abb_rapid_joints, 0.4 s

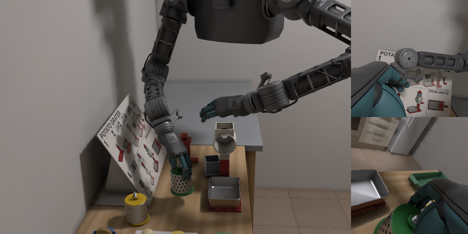R joints 26 7 -48 77 42 -53 -28, 492 80 115, 1 5 -100, 40 91 5, 61, tips 15 10 124, 24 87 126, 6 86 125, -10 41 58. L joints 31 72 -62 115 134 -40 -34, 353 147 289, -45 -60 -66, -70 70 -15, 96, tips 15 8 124, 21 -102 125, 4 -102 125, -12 -103 121. Torso joints 593. Base. Camera 1344 772 749, -72 -59 -37, -62 78 -5
T_ROB_R: MoveAbsJ [25.8,7.4,-48.5,77.0,41.9,-53.4,-28.0], vmax, fine, tool0;
T_ROB_R: g_MoveTo 61.5;
T_ROB_R: Set_thumb [15.1,10.4,124.4];
T_ROB_R: Set_index [23.6,87.2,125.7];
T_ROB_R: Set_middle [6.2,86.5,125.3];
T_ROB_R: Set_ring [-10.0,41.2,57.7];
T_ROB_L: MoveAbsJ [31.4,71.9,-62.2,115.1,133.8,-40.1,-33.7], vmax, fine, tool0;
T_ROB_L: g_MoveTo 95.8;
T_ROB_L: Set_thumb [15.4,8.5,123.8];
T_ROB_L: Set_index [21.0,-102.1,125.4];
T_ROB_L: Set_middle [4.3,-102.5,125.1];
T_ROB_L: Set_ring [-12.1,-102.7,121.4];
Set_torso [593.3];
Set_base [0.0,0.0,0.0];

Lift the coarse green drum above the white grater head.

T_ROB_R: MoveAbsJ [13.8,11.9,-42.3,100.2,29.4,-48.9,-1.2], vmax, fine, tool0;
T_ROB_R: g_MoveTo 46.9;
T_ROB_R: Set_thumb [16.0,32.3,121.3];
T_ROB_R: Set_index [22.6,76.4,125.6];
T_ROB_R: Set_middle [6.2,74.5,123.4];
T_ROB_R: Set_ring [-10.0,42.1,56.0];
T_ROB_L: MoveAbsJ [10.9,61.3,-44.3,98.5,159.2,-52.6,-42.5], vmax, fine, tool0;
T_ROB_L: Set_thumb [15.4,8.6,123.8];
T_ROB_L: Set_index [21.0,-102.1,125.6];
T_ROB_L: Set_middle [4.4,-102.6,125.1];
T_ROB_L: Set_ring [-12.1,-102.9,121.4];
Set_torso [592.4];
